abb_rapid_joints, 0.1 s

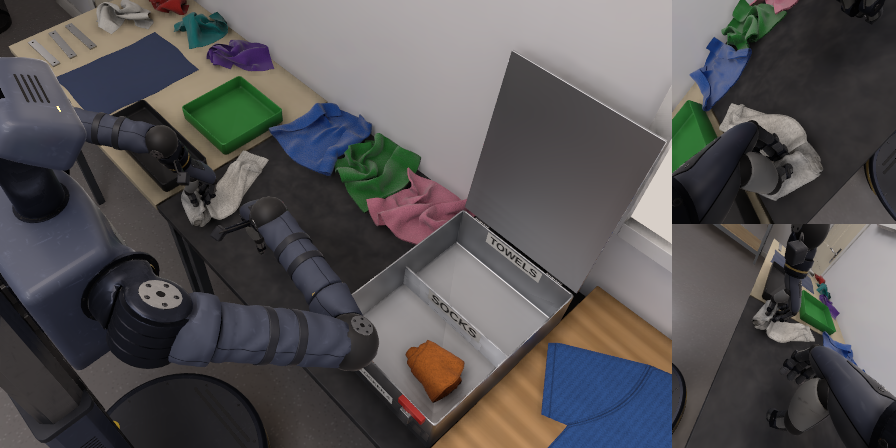R joints 57 33 -82 115 54 -56 11, 406 18 913, 0 0 -100, 33 94 0, 50, tips 15 14 124, 21 80 125, 4 79 125, -13 80 121, -28 82 109. L joints 28 62 -57 120 44 -67 41, 394 251 844, -31 8 -95, -92 24 32, 0, tips 15 -43 122, 20 -59 125, 4 -58 125, -12 -55 121, -27 -56 109. Torso joints 762. Base. Camera -26 -738 2062, 41 46 -79, 73 -68 -1
T_ROB_R: MoveAbsJ [56.9,32.7,-81.9,115.3,53.7,-55.9,11.1], vmax, fine, tool0;
T_ROB_R: g_MoveTo 50.2;
T_ROB_R: Set_thumb [14.8,14.2,124.3];
T_ROB_R: Set_index [21.3,79.5,125.1];
T_ROB_R: Set_middle [3.8,79.4,125.4];
T_ROB_R: Set_ring [-12.6,80.0,121.3];
T_ROB_R: Set_little [-27.9,81.6,109.1];
T_ROB_L: MoveAbsJ [28.1,61.7,-57.2,119.7,43.7,-67.4,40.7], vmax, fine, tool0;
T_ROB_L: g_MoveTo 0.2;
T_ROB_L: Set_thumb [15.4,-43.3,122.2];
T_ROB_L: Set_index [20.0,-59.4,124.9];
T_ROB_L: Set_middle [3.7,-57.6,124.8];
T_ROB_L: Set_ring [-12.2,-54.5,121.4];
T_ROB_L: Set_little [-27.4,-56.4,109.0];
Set_torso [761.8];
Set_base [0.0,0.0,0.0];

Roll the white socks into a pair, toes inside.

T_ROB_R: MoveAbsJ [56.9,32.7,-81.9,115.2,53.8,-55.8,11.0], vmax, fine, tool0;
T_ROB_R: g_MoveTo 50.4;
T_ROB_R: Set_thumb [14.9,13.5,123.9];
T_ROB_R: Set_middle [3.8,79.6,125.4];
T_ROB_R: Set_ring [-12.6,80.2,121.2];
T_ROB_R: Set_little [-27.9,80.9,109.4];
T_ROB_L: MoveAbsJ [24.7,62.0,-56.8,119.8,36.1,-61.5,44.4], vmax, fine, tool0;
T_ROB_L: g_MoveTo 0.0;
T_ROB_L: Set_thumb [18.5,-66.8,110.5];
T_ROB_L: Set_index [19.9,-44.6,119.2];
T_ROB_L: Set_middle [4.1,-49.8,121.6];
T_ROB_L: Set_ring [-12.2,-53.6,121.4];
T_ROB_L: Set_little [-27.4,-55.4,108.9];
Set_base [0.0,0.1,0.0];
